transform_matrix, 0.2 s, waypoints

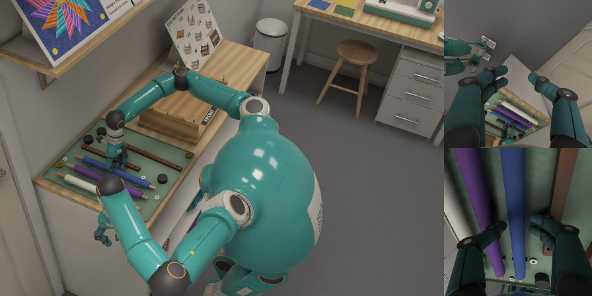R 550 -73 26, 2 13 -99, -17 -98 -13, 38, tips 0 -28 145, 12 27 147, -12 27 146. L 348 340 217, 0 0 -100, 87 50 -1, 33, tips 0 26 145, 12 -25 146, -12 -25 146. Base. Camera -52 1061 1403, 12 -70 -70, -96 -25 8
right matrix: 0.986 -0.166 0.024 0.550 -0.167 -0.977 0.133 -0.073 0.001 -0.135 -0.991 0.026; gripper: 0.038; thumb: 0.000 -0.028 0.145; index: 0.012 0.027 0.147; middle: -0.012 0.027 0.146
left matrix: -0.497 0.868 -0.005 0.348 0.868 0.497 -0.002 0.340 0.001 -0.005 -1.000 0.217; gripper: 0.033; thumb: 0.000 0.026 0.145; index: 0.012 -0.025 0.146; middle: -0.012 -0.025 0.146
base: 0.000 0.000 0.000

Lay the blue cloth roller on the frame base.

right matrix: 0.986 -0.165 0.025 0.550 -0.167 -0.977 0.133 -0.073 0.002 -0.136 -0.991 0.025
left gripper: 0.034
